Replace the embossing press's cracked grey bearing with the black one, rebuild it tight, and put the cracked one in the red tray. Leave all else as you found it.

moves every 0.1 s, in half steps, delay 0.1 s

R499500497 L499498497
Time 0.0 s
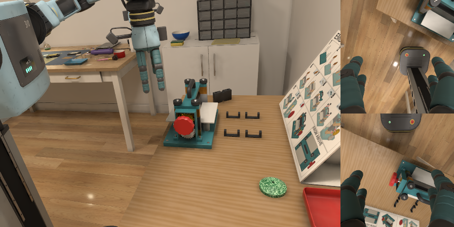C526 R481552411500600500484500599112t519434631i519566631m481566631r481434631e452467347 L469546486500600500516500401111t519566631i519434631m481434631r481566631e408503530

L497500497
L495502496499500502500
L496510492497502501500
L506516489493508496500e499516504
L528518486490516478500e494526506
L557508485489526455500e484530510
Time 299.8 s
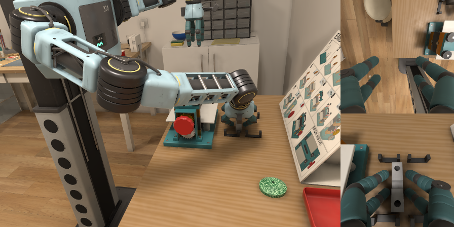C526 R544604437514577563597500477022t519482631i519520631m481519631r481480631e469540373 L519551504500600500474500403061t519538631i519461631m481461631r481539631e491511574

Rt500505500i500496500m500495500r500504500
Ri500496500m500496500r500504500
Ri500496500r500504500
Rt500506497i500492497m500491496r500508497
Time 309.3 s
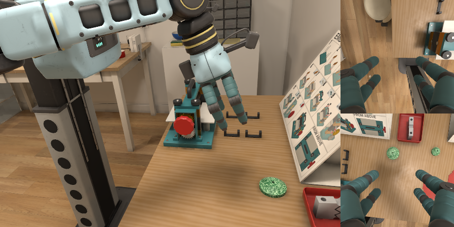C526 R522556363534594495488500401061t519461631i519539631m481538631r481461631e430509342 L519551504500600500474500403061t519538631i519461631m481461631r481539631e491511574

done
